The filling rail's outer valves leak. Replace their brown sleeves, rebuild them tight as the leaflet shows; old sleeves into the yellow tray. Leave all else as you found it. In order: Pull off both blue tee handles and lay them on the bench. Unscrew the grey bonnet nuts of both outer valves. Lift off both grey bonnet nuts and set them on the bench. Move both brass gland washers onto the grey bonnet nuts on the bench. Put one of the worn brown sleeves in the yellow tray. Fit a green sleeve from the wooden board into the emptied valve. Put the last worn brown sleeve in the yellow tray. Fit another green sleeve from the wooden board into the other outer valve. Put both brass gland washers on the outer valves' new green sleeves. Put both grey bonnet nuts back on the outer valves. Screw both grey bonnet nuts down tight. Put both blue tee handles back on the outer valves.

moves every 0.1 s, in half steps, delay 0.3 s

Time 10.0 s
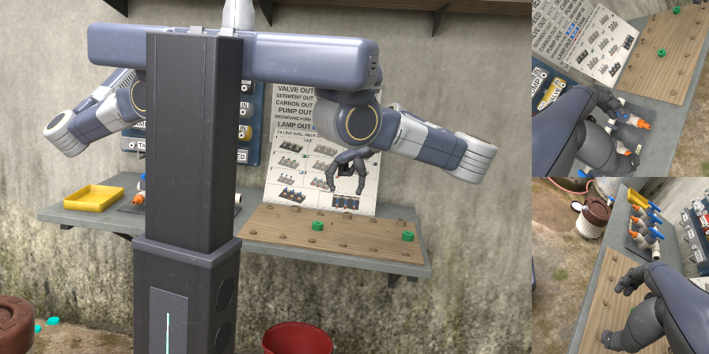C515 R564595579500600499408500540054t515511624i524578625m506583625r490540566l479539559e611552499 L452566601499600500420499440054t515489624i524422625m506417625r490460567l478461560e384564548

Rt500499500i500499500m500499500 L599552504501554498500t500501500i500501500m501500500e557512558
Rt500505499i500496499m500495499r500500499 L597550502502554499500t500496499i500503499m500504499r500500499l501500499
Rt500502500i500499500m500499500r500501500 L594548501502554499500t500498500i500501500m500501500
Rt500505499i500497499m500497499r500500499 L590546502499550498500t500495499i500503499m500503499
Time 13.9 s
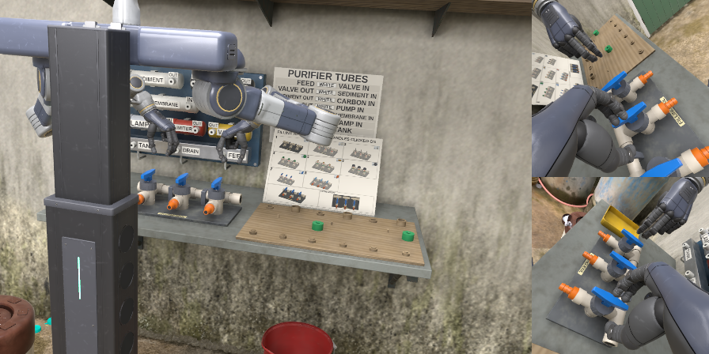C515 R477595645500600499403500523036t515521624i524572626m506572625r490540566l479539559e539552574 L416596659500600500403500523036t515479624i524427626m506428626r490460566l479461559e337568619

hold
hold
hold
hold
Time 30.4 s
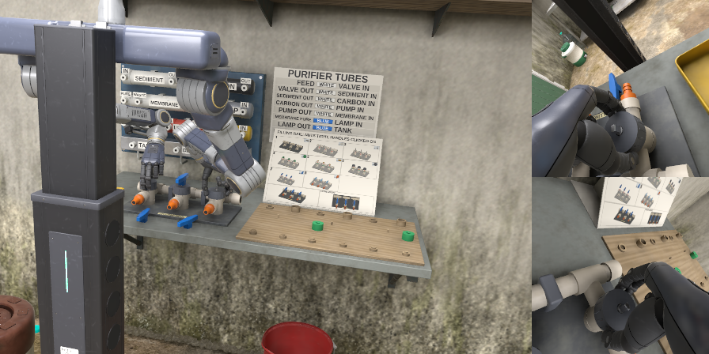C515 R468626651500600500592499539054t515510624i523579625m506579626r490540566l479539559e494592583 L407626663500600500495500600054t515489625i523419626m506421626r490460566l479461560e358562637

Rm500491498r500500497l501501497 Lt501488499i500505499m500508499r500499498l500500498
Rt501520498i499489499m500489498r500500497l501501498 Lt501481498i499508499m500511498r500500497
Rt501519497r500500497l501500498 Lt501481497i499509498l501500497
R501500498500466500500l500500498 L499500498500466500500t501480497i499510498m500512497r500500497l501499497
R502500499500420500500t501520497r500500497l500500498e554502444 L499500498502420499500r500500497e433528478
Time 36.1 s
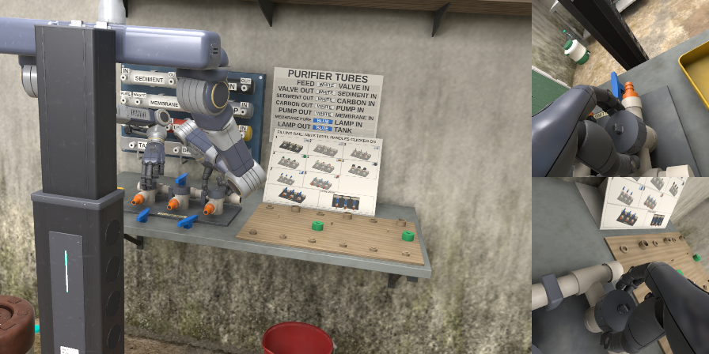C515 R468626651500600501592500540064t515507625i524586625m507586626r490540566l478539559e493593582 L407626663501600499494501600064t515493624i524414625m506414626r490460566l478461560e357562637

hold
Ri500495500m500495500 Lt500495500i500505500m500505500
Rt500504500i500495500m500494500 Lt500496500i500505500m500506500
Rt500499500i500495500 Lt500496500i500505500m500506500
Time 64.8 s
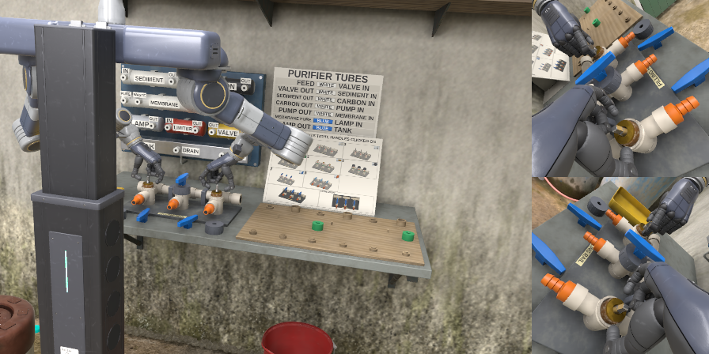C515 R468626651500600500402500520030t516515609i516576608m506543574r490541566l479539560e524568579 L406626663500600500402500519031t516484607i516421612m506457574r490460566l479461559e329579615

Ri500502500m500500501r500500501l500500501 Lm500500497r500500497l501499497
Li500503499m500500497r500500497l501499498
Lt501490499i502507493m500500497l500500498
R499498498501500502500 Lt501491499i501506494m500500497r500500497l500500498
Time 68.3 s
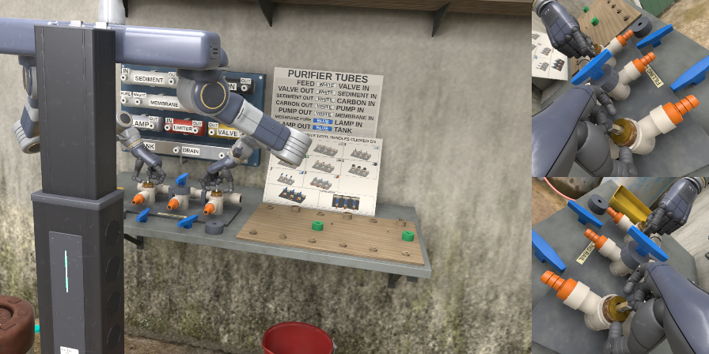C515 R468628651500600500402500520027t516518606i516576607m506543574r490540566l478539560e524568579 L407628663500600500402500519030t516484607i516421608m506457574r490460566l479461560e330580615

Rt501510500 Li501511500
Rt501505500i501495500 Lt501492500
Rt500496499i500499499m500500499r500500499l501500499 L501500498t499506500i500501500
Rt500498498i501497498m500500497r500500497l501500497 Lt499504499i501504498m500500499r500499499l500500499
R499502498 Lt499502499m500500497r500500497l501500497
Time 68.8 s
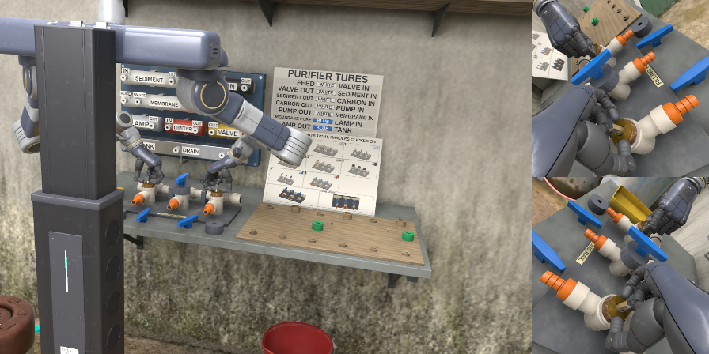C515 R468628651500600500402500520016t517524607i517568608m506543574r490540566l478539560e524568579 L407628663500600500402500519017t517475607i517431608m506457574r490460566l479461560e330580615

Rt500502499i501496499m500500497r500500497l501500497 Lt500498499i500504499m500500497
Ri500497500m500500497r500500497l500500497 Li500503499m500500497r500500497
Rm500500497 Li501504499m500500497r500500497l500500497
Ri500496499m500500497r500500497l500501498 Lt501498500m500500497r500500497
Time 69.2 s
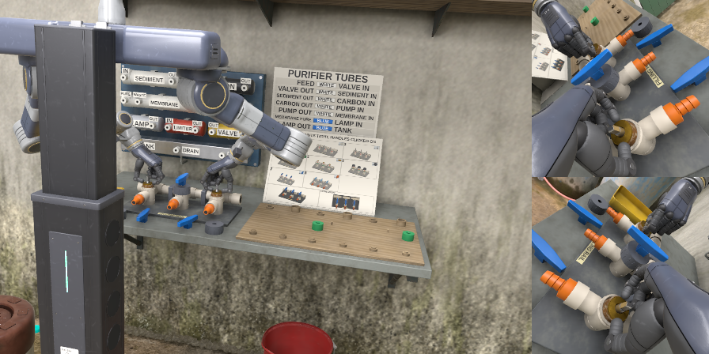C515 R468628651499600500402500520018t517522606i518566607m506544572r490540564l479539557e524568579 L407628663500600500402500519019t516479606i517433607m506457572r490460564l479461558e330580615

Rm500500497l500501498 Lm500500497r500499497l500499498
Rm500500497r499501498 Li500505499m500500497l500499499
Rm500500497r499501498 Lt500498499l500499499
R499498498m500501498l500501499 L499498496m500499498r499499498l500499499
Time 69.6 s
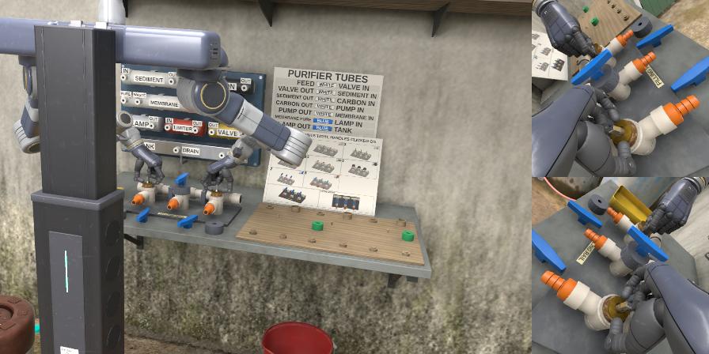C515 R468628651500600500402500520017t517523606i517567607m506544568r491540560l479540554e524568579 L407628663500600500402500519018t516477607i518433608m506456569r490460561l479461555e330580615

R499496498 Lm500499498l500499499
R499492498r500501499 L499492498l500499499
R499486498 L499486498
R499480498 L499482496t500497499i501507498r500499499
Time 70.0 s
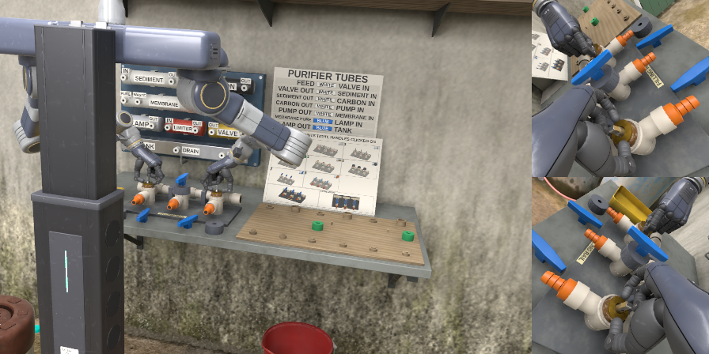C515 R468628651500600500402500520017t517523606i517567607m506544565r490541558l478541553e524568579 L407628663500600500402500519017t516477607i517433608m506456566r490459559l478460553e330580615

R499478498 L499480496
R499484498 L499482498e497488509
L499490498499500498500
hold
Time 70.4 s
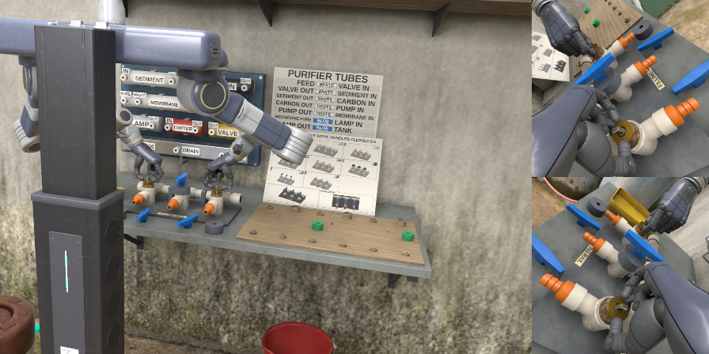C515 R468625651500600500402500520017t517523606i517567607m506545565r490542558l478541552e524567579 L407625663500600500402500519017t517477607i517434609m506455565r490458558l478459553e329580615

hold
R499480496 L499480498
R499462490 L495464491
R502464460e522484475 L481468464
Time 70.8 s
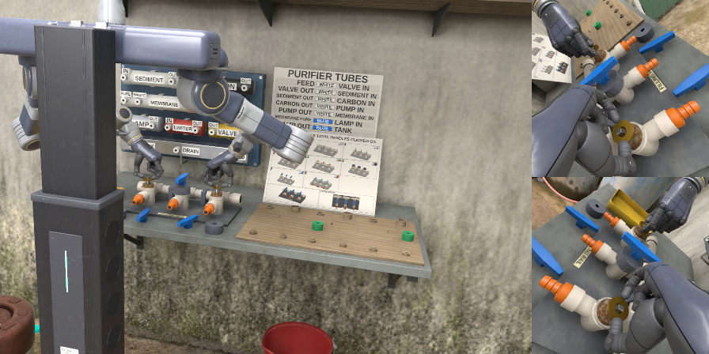C515 R468623651500600500402500520017t517523606i517567607m506545565r490542558l478541552e525567579 L407623663500600500402500519017t517477608i517434609m506455565r490458558l478459553e328578616

R504478424e531492443 L465480433
R506490396e529506416 L453490407
R507502383e523514401 L448500397
R505524386e511520398 L449524400e464530400
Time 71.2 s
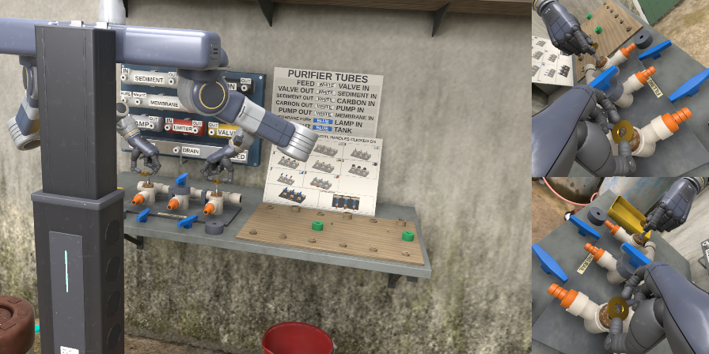C515 R468617646500600500402500520017t517523606i517567607m506545565r490542558l478541552e528564576 L404618658501600500402501519017t517477608i517434609m506455565r490458558l478459553e326578614

R506546400e499522406 L453548412
R503568434 L470568440
R500580466 L485580471
R500576487 L495576489
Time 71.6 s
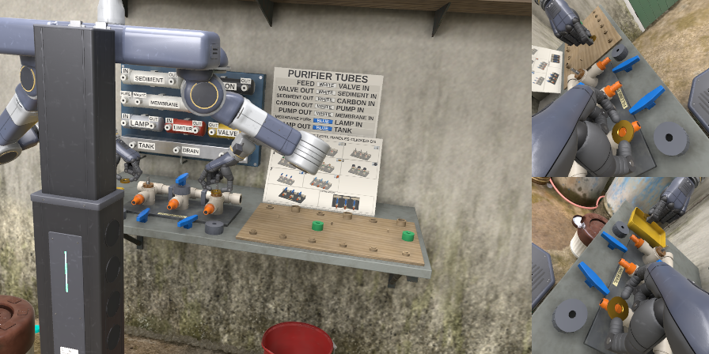C515 R470620621500600501402499520017t517523606i517566607m506545565r490542558l478541552e533567554 L393620636501600501402501519017t517477608i517434609m506455565r490458557l478459553e316585594

R501562496499500498500 L497562497
R499544498 L499542498
R499526496 L499526496
R499512496 L499514496
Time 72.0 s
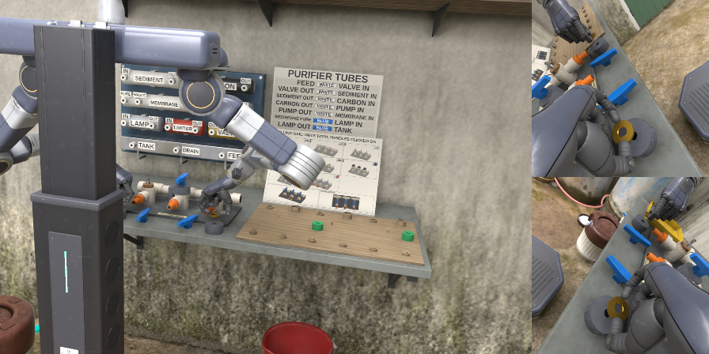C515 R470637614500600500402500520017t517523606i517566607m506545565r490542558l478541552e529574544 L390637630501600500402501519017t517477608i517434609m506455565r490458557l478459553e317590579

hold
hold
R500500500500504500500 L498504499501498502500t499498498i501505498
R500500500500508500500t500501500i500499500 L498504499501494502500t499499499i500502499
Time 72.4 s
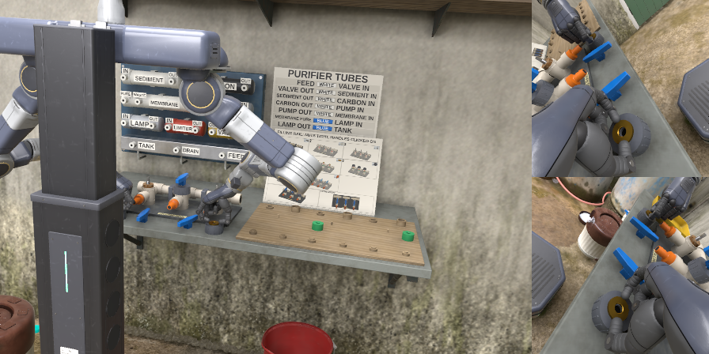C515 R470642614500600500402500520017t517523606i517566607m506545565r490542558l478541552e527576544 L390641630501600500402501519017t517477608i517434608m506455565r490458557l478459553e318591578

R499500498500510500500t500499500i500501500e502496493 L499504498500488500500t500501500i500499500
R499496498500510500500t500497500i500502500 L500498500500488500500t500503500i500498500
R499478498500508500500t500496500i500504500 L498478499501492502500t500504500i499496500
R502458499t499492502i499510500m500499503r500500502l500500502 L499452498t500506500i499491500m500500502r500501502l500501501
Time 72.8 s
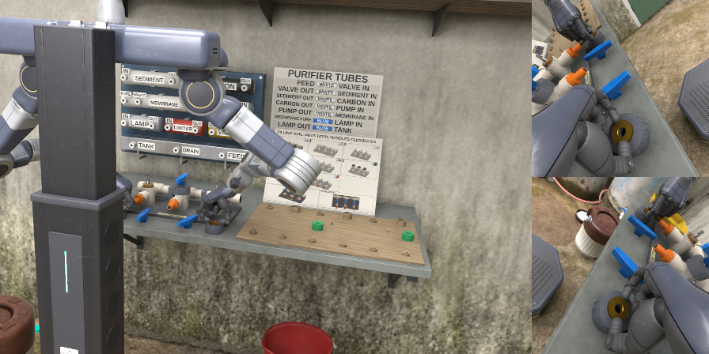C515 R470642614500600500403500524017t517523607i517567607m506545565r490542558l478541552e527577543 L390642630500600500401500516017t516477607i517434608m506455565r490458557l478459553e318592577

R520444502500510500500t499495500m500499505r500498503l501498503 L502426499500500500500t499506500i499490500m500501505r500502503l500501504
R542440506500522500500i499507500m500499507r500497504l501498503 L509408502t499503500m500500506r500502504l500500503
R572456512500530500500m500500506r500498504l500499503 L526400505500504500500t500501500m500500506r500502504l500500503e490478566
R596478515500532500500m500500504r500499503l500499503 L549404510m500500505e502474589
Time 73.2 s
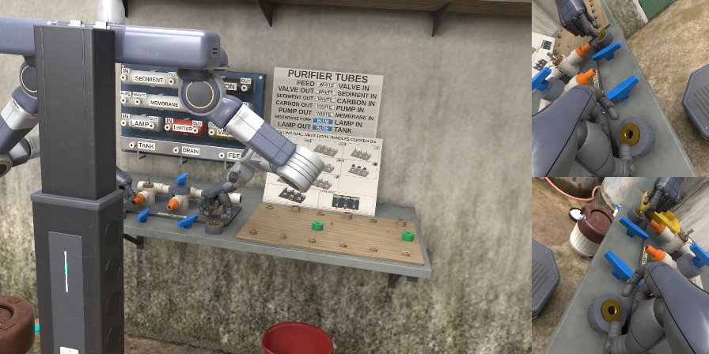C515 R471636614500600500404500529027t516517608i517573607m506544566r490542559l478541553e528574541 L390634630500600500401500511026t516482607i516427608m506455566r490458558l478459553e317591576

R608492518500534500500l500500502 L579438520498504501500r500500502l500500502e529482602
R610496519500534500500m500500501r500500502l500500502 L606476527r500500502e553488605
R608498520500534500500m500500501 L616496530499502498500e565486599
R608500520500534500500l500500502 L617500529501502498500r500500502e573482591
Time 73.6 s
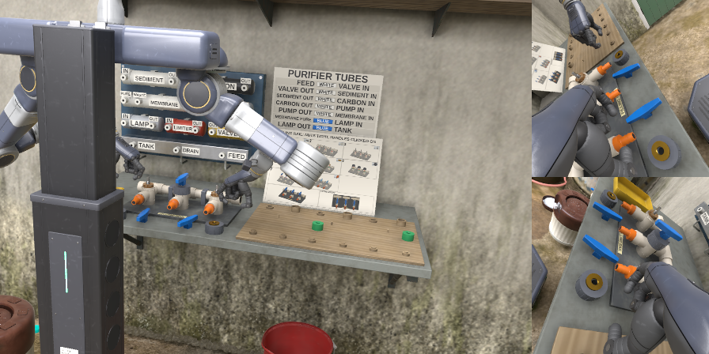C515 R488628617500600500414500550030t516516607i516578607m506543573r490539563l478539557e530570534 L398614632500600500401500513030t516484607i516422608m506456573r490461563l478460557e316587590

R608498518500532500500r500501501 L615500528502502499500r500499502l501502502e581480582
R608498518501532498500r500501501 L616500530502502499500e587476574
R606498518501534498500 L616500530501502498500l501501501e593472566
R601498518500534500500 L616502530501502498500e598470554
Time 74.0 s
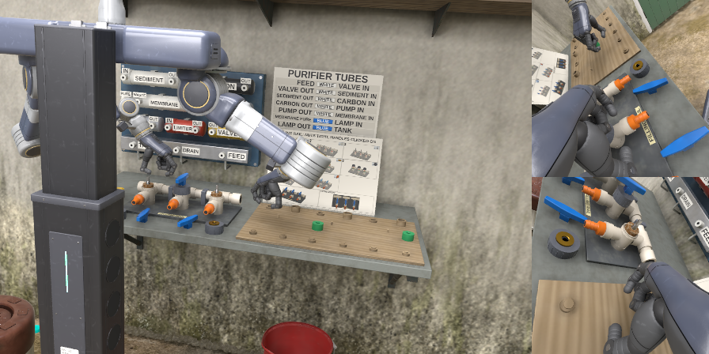C515 R513628622499600500430500571030t516516607i516578607m506543574r490539565l478539559e530568530 L424612639499600499401499516030t516484607i516422608m506456574r490461565l478459558e330583612

R593498516500530500500 L614502531503502497500e603468544
R584498515501526498500 L609506530503502497500e603470532
R569498513501522498500 L591528525501502498500e590482515
R553496509499518498500 L564552518501502498500
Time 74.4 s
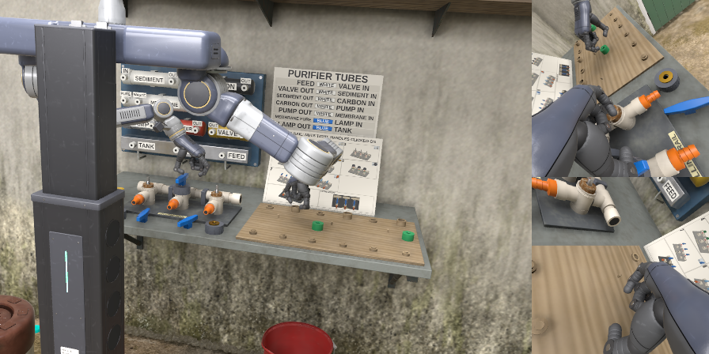C515 R537627627499600500450500587030t516516607i516578607m506543574r490540566l478539560e532567532 L450613646499600499402499518030t516484607i516422608m506456574r490460566l479461560e351576627

R540496507499514498500 L530564510
R526496505501510498500 L505564503
R513498500 L496554501502500499500
R501498498 L496538499
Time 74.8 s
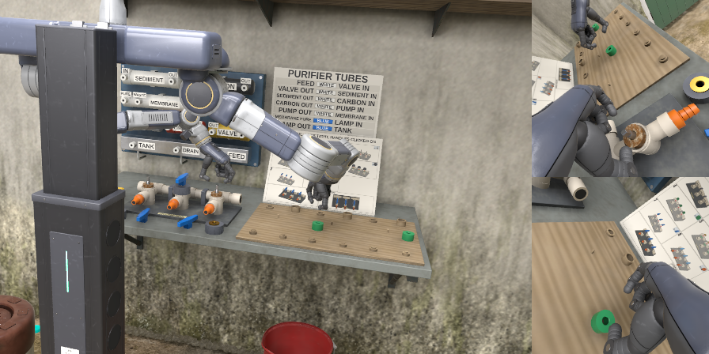C515 R552627629500600500465500594030t516516607i516578607m506543574r490540566l478539560e533566536 L468620651499600499402500520030t516484607i516422608m506456574r490460566l479461559e370572631

R498498499500500500500 L498518499
hold
hold
hold
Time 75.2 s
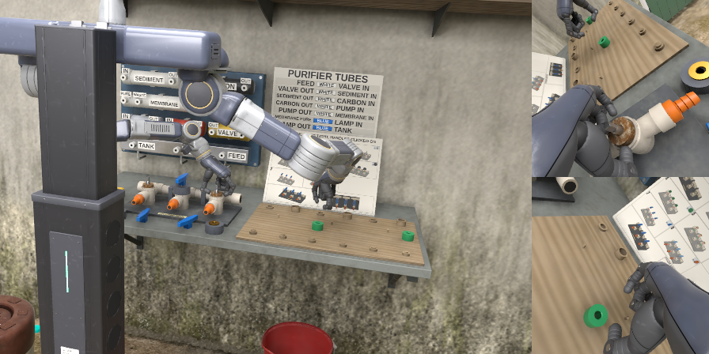C515 R555627630500600500468500595030t516516607i516578607m506543574r490540566l478539560e533565537 L468631651500600500402500520030t516484607i516422608m506456574r490460566l479461559e373576628

hold
R495498497
R495496497 Lm500501501
hold
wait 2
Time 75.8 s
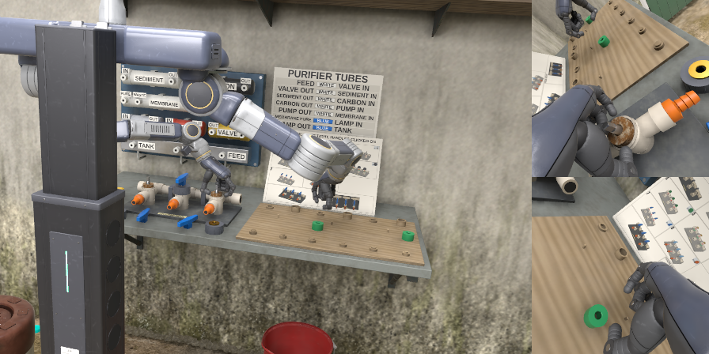C515 R555627630500600500468500595030t516516607i516578607m506543574r490540566l478539560e533565537 L468631651500600500402500520030t516484607i516422608m506456574r490460566l479461559e373576628

L496496499
L496494499
Lm500499499
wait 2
Lt501493499i501508500
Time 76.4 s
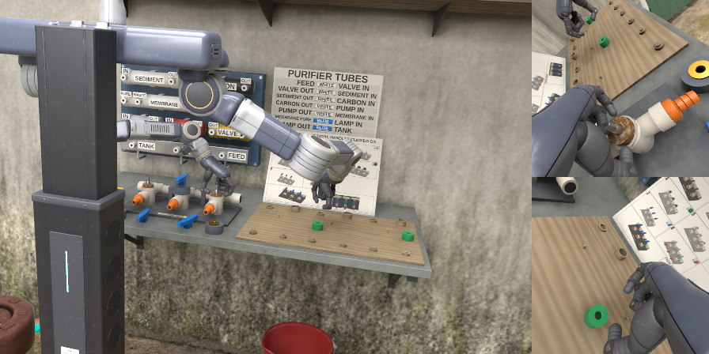C515 R555627630500600500468500595030t516516607i516578607m506543574r490540566l478539560e533565537 L468630651500600500402500520030t516484607i516422608m506457575r490460566l479461559e372576628

Lt501489499i501511500
Lt501489499i501512500
Lt499501500i500501499
L496500499t500500499i501503497m500500498r500500498l500500498
Lt500497498i501505496m500500497r500500497
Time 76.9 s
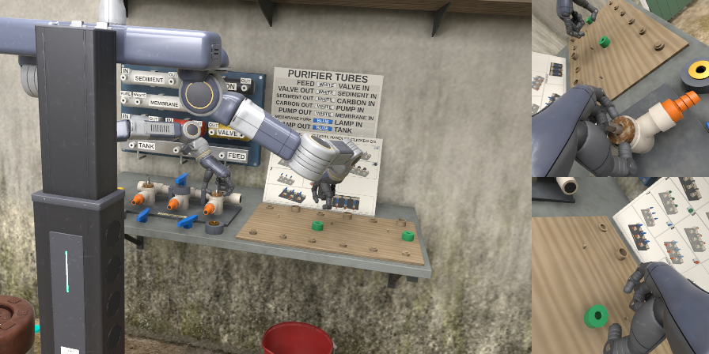C515 R555627630500600500468500595030t516516607i516578607m506543574r490540566l478539560e533565537 L468630651500600500402500520021t517478607i517428609m506456574r490460566l479461559e372576628

Li500503498m500500497l501500497
Lt500495499i500504500m500500497r500500497
R496510495 L498490499i501505499m500500497r500500497l501499497
R496532493e495510506 L498478499t501495499m500500497
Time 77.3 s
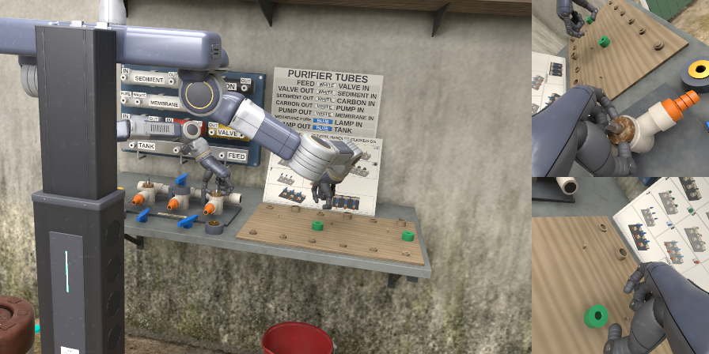C515 R555627630500600500468500595030t516516607i516578607m506543574r490540566l478539560e533565537 L468630651500600500402500520020t517478606i517430606m506456572r490460564l479461558e372576628

R496550495e493516511 L498464499i501506499m500500497r500500497l500500498
R497556497 L498450499t501494499m500500497l500500498
R497552497 L498446499t500494499m500500497r500499497l500500498e496476516
R498540499 L499448498i501506498m500500497l500499498
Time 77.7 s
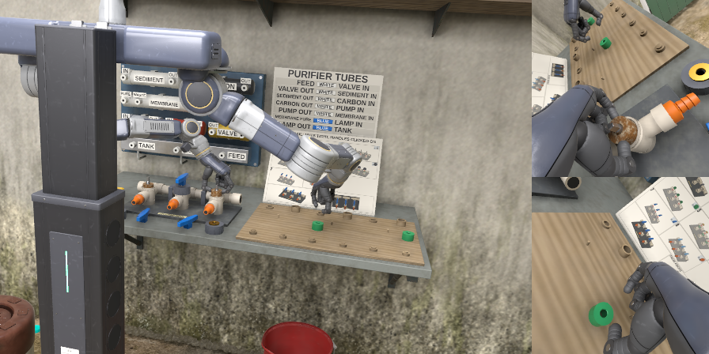C515 R554632629500600500468500595030t516516607i516578607m506543574r490540566l478539560e533567537 L468627651500600500402500519019t517477606i517430607m506456568r490460561l479460555e372576629

R498524499 L498462499m500500497r500499498l500499498
L498482499
Lm500499499r500499498l500499499
hold
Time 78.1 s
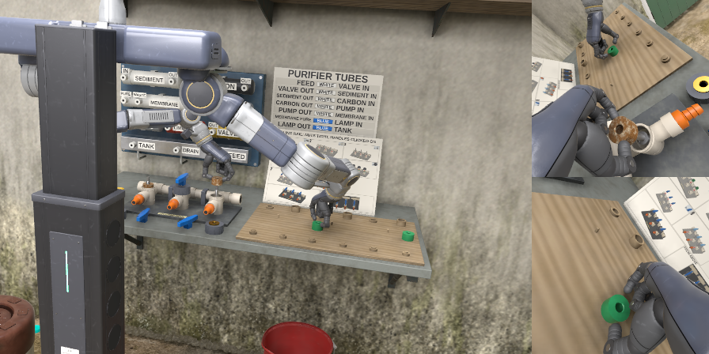C515 R554643629500600500468500595030t516516607i516578607m506543574r490540566l478539560e530572540 L468616651500600500402500520019t517477607i517430608m506456564r490459558l479460552e371571632

hold
Rt501508499i501492500 Lr499498499
Rt501512499i501488500
R498498499i501488500
Rt501506500i500498500
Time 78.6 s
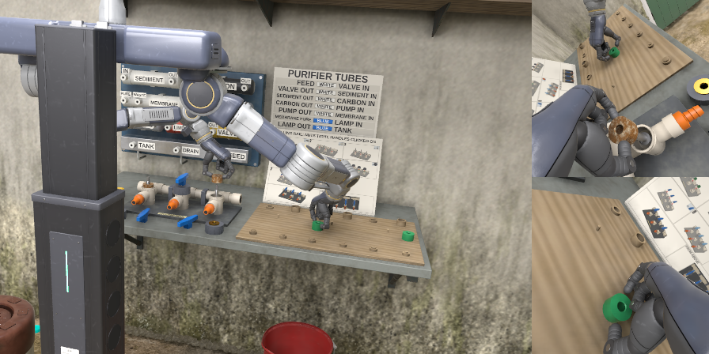C515 R554643629500600500468500595030t516516607i516578607m506543574r490540566l478539560e530572540 L468615651500600500402500520019t517477607i517430608m506455563r490458556l478458551e371570632

Rt499497500i500499499l501500499
Rt500500499i501496498m500500497r500500498l501501498
Rt499502498i501493497r500500497l501500497
Rt500504499i501495498m500500497l501500497
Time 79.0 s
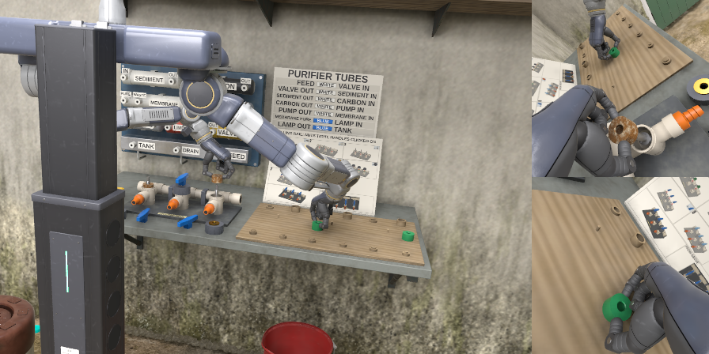C515 R554643629500600500468500595018t517524607i517571608m506543574r490540566l478539560e530572540 L468615651500600500402500520019t517477607i517430608m506455563r490457556l478458551e371570632

R498484499t501506498i501493498m500500497r500500497l501500497 L493488498
R498462499m500500497r500500497 L487468500
R496434499500496500500m500500497l500500498 L466460504
R487410500500490500500m500500497r500500497l500500498e522458491 L434470509
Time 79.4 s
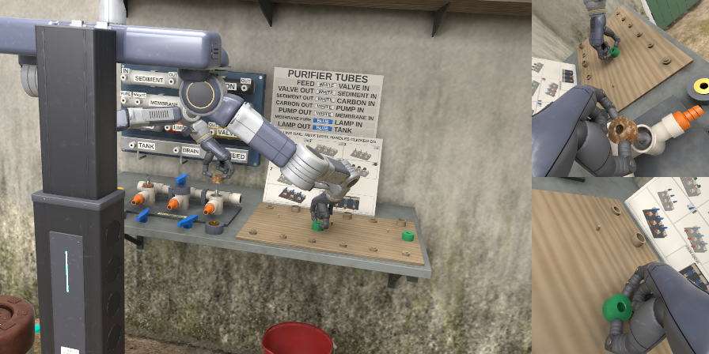C515 R554643629500600500468500595019t516522606i517569607m506543571r490540563l479539557e530572540 L468615651500600500402500520019t517477607i517430608m506455563r490457556l478458551e371570632

R472398504500486500500e525450493 L408484515
R451396511500484500500t499505499m500500497r500501497l500501498e522454496 L393494518e419514487
R426408518500484500500e517462501 L387498519e417514481
R406430522498484501500m500500497l500501498e513472509 L387500519e424514475
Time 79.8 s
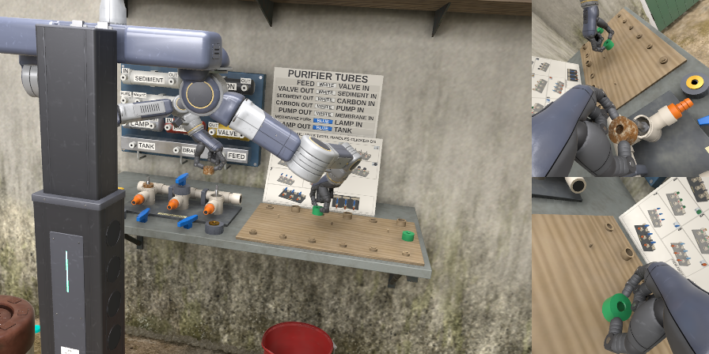C515 R553627629501600500463500593018t517523606i517569608m506544567r490540560l479539554e533566537 L458608653500600500402500519019t517477607i517430608m506455563r490457556l478458551e364570633

R392452524499482502500e508482519 L386500517e428512469
R385472528501482502500t500505498m500501498r500501499l500501499e506490527 L387500519e432508468
R381488529500482500500e505496536 L387500519e438506467
R380496530500482500500e504500547 L387500519e444504467
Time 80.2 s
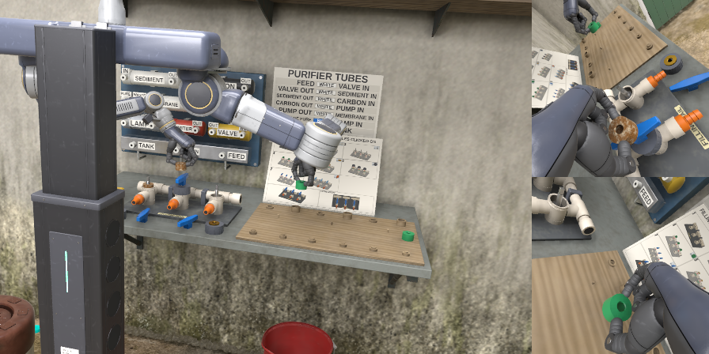C515 R535609634501600500451500587018t517523607i517569608m506544564r490541557l479541552e537558536 L433608658500600500402500519019t517477607i517430608m506455563r490457556l478458551e346574628

R380498530501484502500m500501500r499501499e502500554 L385500520e448500467
R379498528501484502500e499500561 L387500519e453498468
R383498527500482500500e495500568 L387498519e456494471
R389498527502484499500e491500574 L387498519e461490474
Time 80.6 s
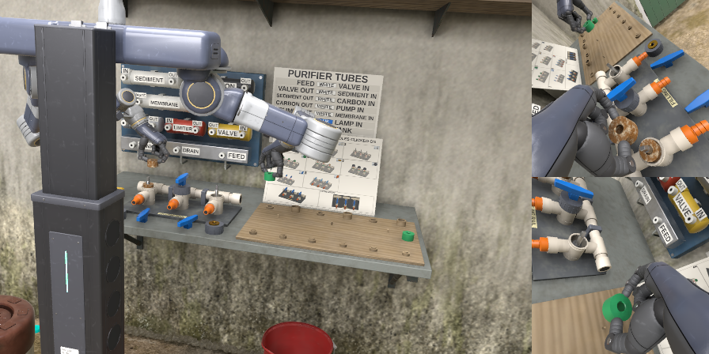C515 R509607641500600500440500580019t517523607i517569608m506545563r490542557l478541551e538556544 L408608662500600500402500519019t517477607i517430608m506455563r490457556l478458551e331576620

R399498524502486499500e488500571 L387500521e464488477
R412498520500486500500e484500565 L389504521e470486482
R429500515501490502500e485502555 L398520516e476490484
R447500512501494502500 L414546513e487500485
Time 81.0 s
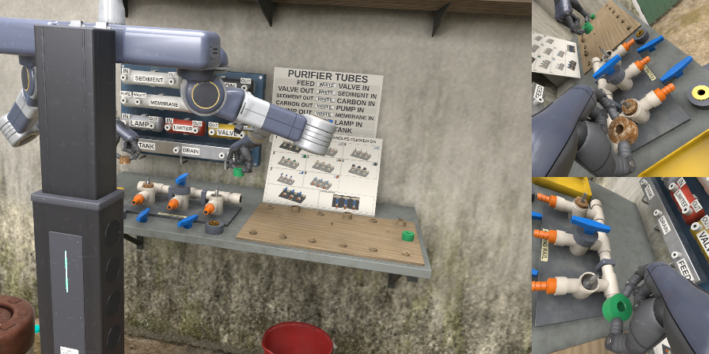C515 R483607647500600500430500572019t517523607i517569608m506545563r490542556l478541551e537556559 L382608667500600500402500519019t517477607i517430608m506455563r490457556l478458551e321575612

R466500506500494500500 L440564510e499508490
L468570503
R499500498502500501500 L487566500
L498554499
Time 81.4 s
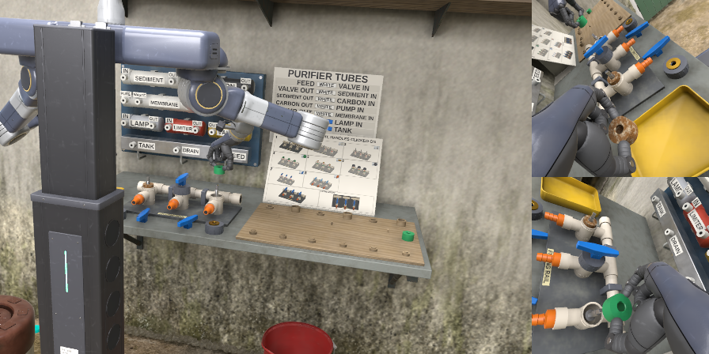C515 R469607651500600499425501566019t517523607i517569608m506545563r490542556l478541551e534555571 L361616671501600500402501519019t517477607i517430608m506455563r490457556l478458551e315574608

L499534498
L499512498
hold
hold
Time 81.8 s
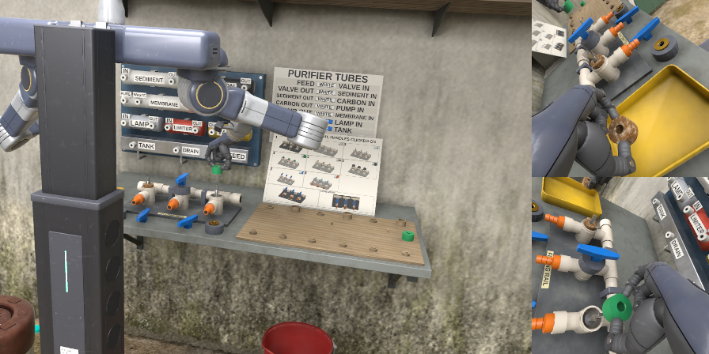C515 R468607651500600500425500566019t517523607i517569608m506545563r490542556l478541551e533556572 L358629672500600500402500520019t517477607i517430608m506455563r490457556l478458551e317578606

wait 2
R503498497 L501498498
R504500499
L501498498
hold
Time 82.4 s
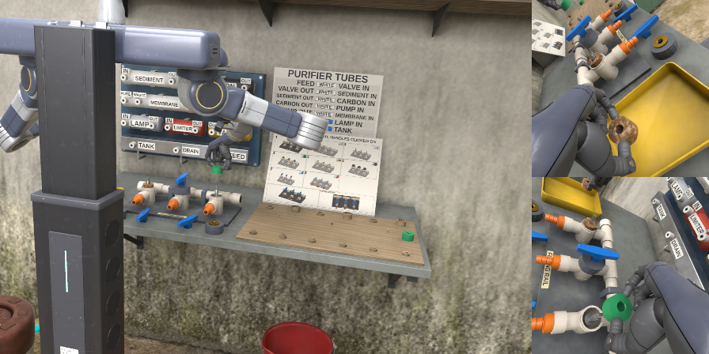C515 R468607651500600500425500566019t517523607i517569608m506545563r490542556l478541551e533556572 L358630672500600500402500520019t517477607i517430608m506455563r490457556l478458551e318578606

hold
R499510496 L509520495
R497522497 L515542493
R499532498 L511552495
R500538500 L504552499
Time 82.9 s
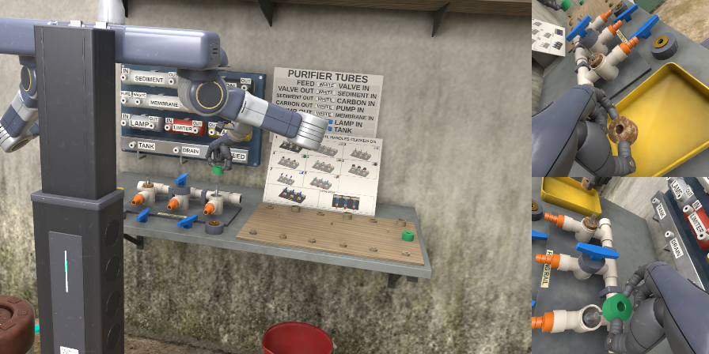C515 R468607651500600500425500566019t517523607i517569608m506545563r490542556l478541551e533556572 L359630672500600500402500520019t517477607i517430608m506455563r490457556l478458551e318578606

R499544498 L499542498e508504506
R499544498 L499528498
R501542498 L499512498
R499540498e490516503 L501502498
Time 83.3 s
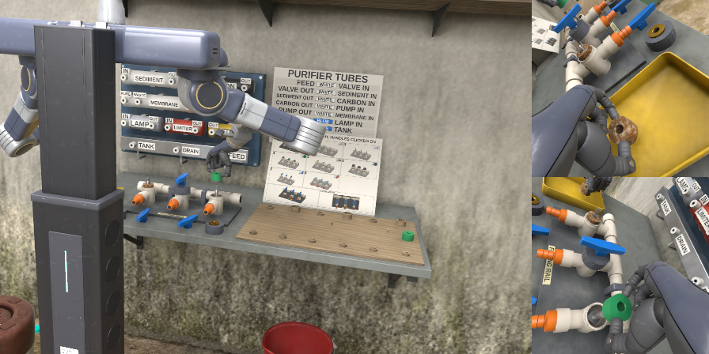C515 R468614651500600500425500566019t517523607i517569608m506545563r490542556l478541551e532560571 L361641671500600500402500520019t517477607i517430608m506455563r490457556l478458551e321582606

R499536498e493510504
R499532498
R499524498
R499516498
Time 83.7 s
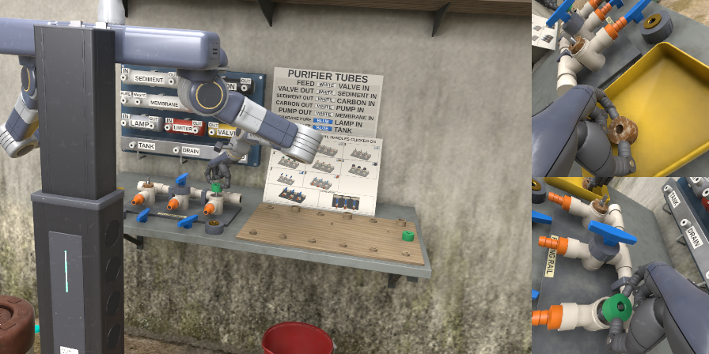C515 R468624651500600500425500566019t517523607i517569608m506545563r490542556l478541551e530564570 L361645671500600500402500520019t517477607i517430607m506455563r490457556l478458551e322582606

R499508498
hold
hold
R501500498499504498500t500503499i501496499 L499500498500496500500t500497499i500503499
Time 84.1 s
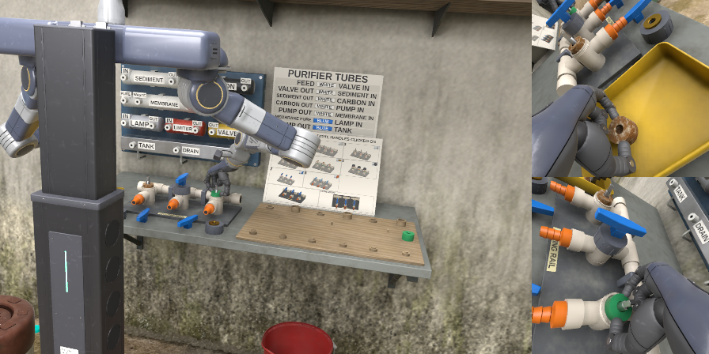C515 R468630651500600500425500566019t517523607i517569608m506545563r490542556l478541551e529567570 L361645671500600500402500520019t517477607i517430607m506455563r490457556l478458551e322582606

R501500498500508500500t500500501i500499500 L499500498500492500500t500499500i500501500
R499500498500510500500t500498500i500501500 L499500498502490499500t500502500i500499500
R499496498500512500500t499497500i499503500 L501496498502488499500t500503500i500497500
R499478498500508500500t499496500i500504500 L499476498500492500500t500505501i500496500
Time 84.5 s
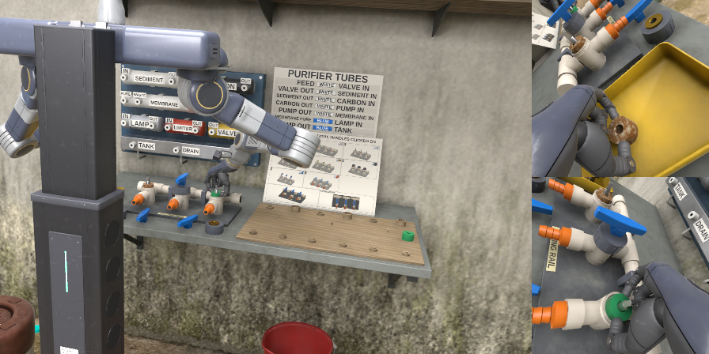C515 R468630651500600500426500567019t517523606i517570608m506545563r490542556l478541551e529567570 L361645671500600500402500517019t517477607i517430607m506455563r490457556l478458551e322582606

R503454497500504500500t497494501i499507500m500500502r500499502l500499502 L501452498t497506501i499493500m500501503r500501502l500501501
R519438494500510500500t499496500m500499506r501497503l500499504e519466492 L504426499t499504500i499495500m500501507r501504503l501503503
R541436490500518500500t500498500r500499506l500499503 L511410497500504500500m500502507r500501505l500501504
R574456482500528500500m500500506r500499504l501499505 L535408492500506500500m500501507r500501504l500501503e488476516
